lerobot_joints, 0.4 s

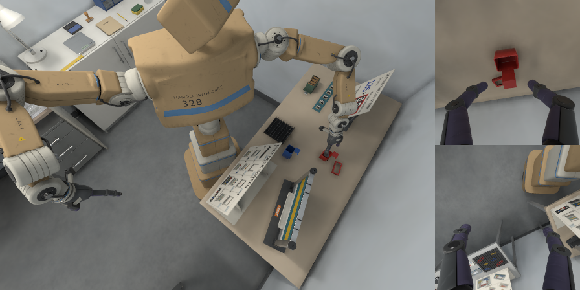R joints -16 132 7 106 -64 35 34, 316 -488 448, 0 0 -100, 0 100 0, 126, tips 0 -74 146, 0 74 147. L joints 58 71 -106 78 -25 -14 29, 353 586 107, 32 17 -93, -39 92 4, 72, tips 0 44 146, 0 -44 146. Torso joints 651. Base. Camera 573 -91 1149, -41 9 -91, 32 94 -5
{"right_j1.pos": -16.0, "right_j2.pos": 132.4, "right_j3.pos": 7.0, "right_j4.pos": 106.5, "right_j5.pos": -63.5, "right_j6.pos": 34.6, "right_j7.pos": 33.8, "right_grip.pos": 100, "right_thumb_x.pos": 0.0, "right_thumb_y.pos": -74.4, "right_thumb_z.pos": 146.1, "right_index_x.pos": 0.0, "right_index_y.pos": 73.6, "right_index_z.pos": 146.7, "left_j1.pos": 57.8, "left_j2.pos": 70.5, "left_j3.pos": -106.2, "left_j4.pos": 78.2, "left_j5.pos": -24.7, "left_j6.pos": -14.2, "left_j7.pos": 29.0, "left_grip.pos": 57, "left_thumb_x.pos": 0.0, "left_thumb_y.pos": 44.5, "left_thumb_z.pos": 145.6, "left_index_x.pos": 0.0, "left_index_y.pos": -43.7, "left_index_z.pos": 146.4, "t1.pos": 651.2, "forward.pos": 0.0, "left.pos": 0.0, "turn_left.pos": 0.0}

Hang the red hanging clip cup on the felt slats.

{"right_j1.pos": -16.1, "right_j2.pos": 132.5, "right_j3.pos": 7.0, "right_j4.pos": 106.5, "right_j5.pos": -63.5, "right_j6.pos": 34.6, "right_j7.pos": 33.9, "right_grip.pos": 100, "right_thumb_x.pos": 0.0, "right_thumb_y.pos": -74.4, "right_thumb_z.pos": 146.1, "right_index_x.pos": 0.0, "right_index_y.pos": 73.6, "right_index_z.pos": 146.8, "left_j1.pos": 54.8, "left_j2.pos": 70.1, "left_j3.pos": -105.2, "left_j4.pos": 77.1, "left_j5.pos": -22.1, "left_j6.pos": -14.3, "left_j7.pos": 34.8, "left_grip.pos": 57, "left_thumb_x.pos": 0.0, "left_thumb_y.pos": 44.6, "left_thumb_z.pos": 145.4, "left_index_x.pos": 0.0, "left_index_y.pos": -44.0, "left_index_z.pos": 146.4, "t1.pos": 651.2, "forward.pos": 0.0, "left.pos": 0.0, "turn_left.pos": 0.0}
